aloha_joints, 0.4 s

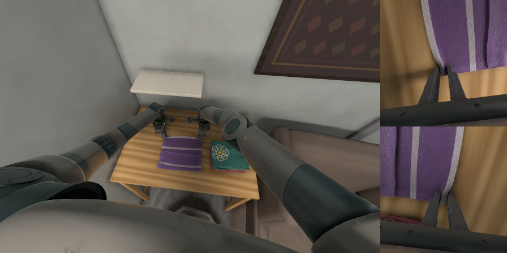R joints 63 -19 -144 19 -49 54 -66, 633 79 15, -8 4 -100, 98 18 -7, 19. L joints 30 29 -39 70 45 -83 121, 586 315 15, -6 -7 -100, -98 -18 7, 18. Torso joints 935. Base. Head 14 54. Camera 126 21 870, 56 14 -81, 25 -97 0
[0.521, 0.503, -0.683, 1.218, 0.783, -1.456, 2.108, 0.14, 1.099, -0.330, -2.516, 0.328, -0.851, 0.947, -1.143, 0.15, 0.935, 0.000, 0.000, 0.000, 0.249, 0.948]

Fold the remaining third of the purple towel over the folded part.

[0.503, 0.512, -0.682, 1.248, 0.782, -1.459, 2.122, 0.07, 1.147, -0.285, -2.468, 0.485, -0.944, 0.894, -1.045, 0.07, 0.934, 0.000, 0.000, 0.000, 0.251, 0.948]
